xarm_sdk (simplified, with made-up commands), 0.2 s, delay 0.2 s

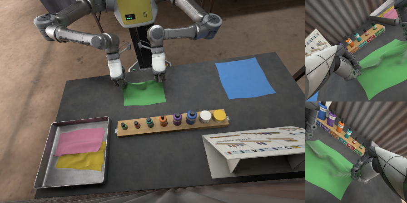R 657 -99 97, 3 0 -100, 100 0 3, 0, tips 16 37 134, 25 49 134, 7 52 135, -12 51 132. L 659 95 97, 2 0 -100, -100 0 -2, 0, tips 17 -40 134, 25 -55 135, 6 -56 135, -11 -51 131. Base. Camera 1176 104 759, -50 -7 -86, 8 99 -12
right.set_servo_cartesian([656.6, -98.5, 97.4, 178.6, -0.1, 89.8])
right.set_gripper_position(0)
right.move_thumb(16.3, 36.6, 134.2)
right.move_index(24.7, 49.1, 134.0)
right.move_middle(6.7, 51.8, 135.2)
right.move_ring(-11.5, 51.4, 131.5)
left.set_servo_cartesian([659.0, 95.4, 97.5, -178.7, -0.1, -90.0])
left.set_gripper_position(0)
left.move_thumb(16.9, -40.2, 133.5)
left.move_index(25.2, -54.8, 135.2)
left.move_middle(6.4, -56.3, 135.4)
left.move_ring(-11.4, -51.2, 131.5)
base.move(0.0, 0.0, 0.0)

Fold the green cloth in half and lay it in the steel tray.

right.set_servo_cartesian([656.2, -98.6, 134.9, 178.6, 0.0, 89.7])
right.move_thumb(18.2, 54.6, 128.2)
right.move_index(22.2, 41.6, 130.8)
right.move_middle(6.5, 47.5, 132.5)
right.move_ring(-11.5, 51.9, 131.5)
left.set_servo_cartesian([659.0, 95.1, 136.0, -178.8, 0.0, -90.1])
left.move_thumb(18.0, -54.5, 128.0)
left.move_index(22.7, -45.4, 131.1)
left.move_middle(5.8, -50.9, 132.9)
base.move(-0.1, 0.3, 0.0)
